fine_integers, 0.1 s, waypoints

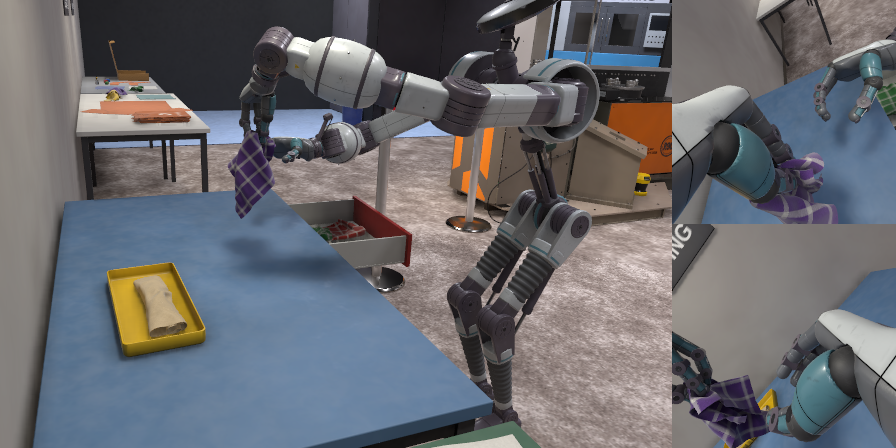R 843 -44 1068, 53 84 -13, 85 -53 0, 40, tips 21 28 153, 30 88 155, 6 88 155. L 924 79 1153, -1 -1 -100, -26 96 0, 0, tips 20 -43 154, 30 -63 155, 6 -64 154. Base. Camera 1294 1514 1433, -36 -87 -33, -93 37 4
84294,-4427,106830,-17292,-9591,-15185,3974,2141,2805,15343,2979,8807,15489,591,8830,15481,92413,7889,115277,4175,-31029,62,0,1983,-4340,15392,3033,-6293,15503,552,-6415,15390,0,0,0

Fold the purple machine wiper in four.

84274,-4453,106773,-17364,-9776,-15083,3973,2183,2780,15320,2977,8817,15492,593,8825,15485,92461,7932,115312,4177,-31031,62,0,2494,-7926,13912,2823,-3994,14426,649,-5431,14885,-35,22,-2
